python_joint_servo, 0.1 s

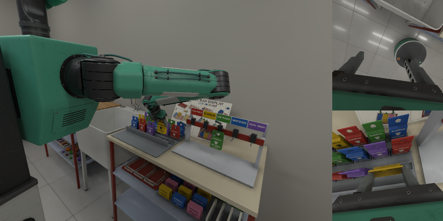R joints 90 51 -113 126 -141 75 101, 554 -240 133, 56 -13 -82, -24 -97 0, 61. L joints 110 90 -86 117 102 -112 29, 400 503 374, 0 0 -100, 0 -100 0, 110. Torso joints 735. Base. Camera -276 -592 481, 89 35 -28, 38 -92 6
right.servo_j([1.562, 0.892, -1.966, 2.190, -2.457, 1.310, 1.768])
right.gripper.move(0.061)
left.servo_j([1.926, 1.573, -1.499, 2.038, 1.775, -1.948, 0.504])
left.gripper.move(0.110)
torso.move(0.735)
base.move(0.000, 0.000, 0.000)

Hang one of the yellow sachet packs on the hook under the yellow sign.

right.servo_j([1.573, 1.032, -1.994, 2.280, -2.497, 1.293, 1.735])
right.gripper.move(0.059)
left.servo_j([1.925, 1.573, -1.499, 2.038, 1.774, -1.947, 0.504])
torso.move(0.737)
